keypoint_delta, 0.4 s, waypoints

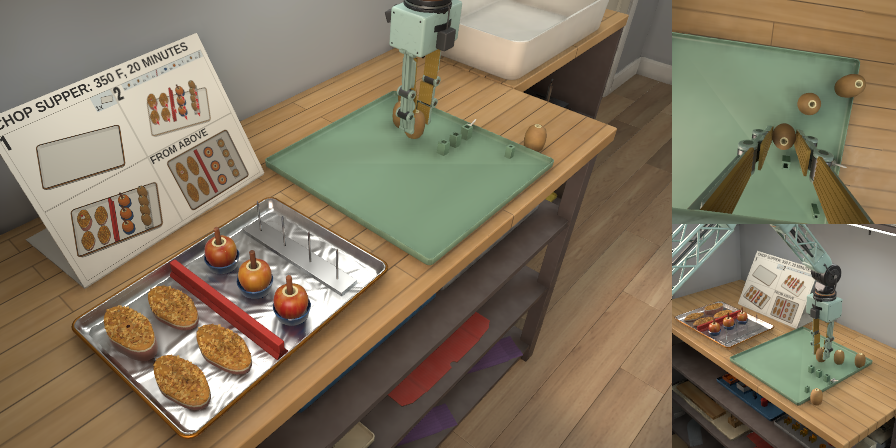R 163 656 1120, -1 100 0, 70 1 71, 44. Camera 728, -1 65 76, 100 1 0

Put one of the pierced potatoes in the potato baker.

R395462400509501505497500495
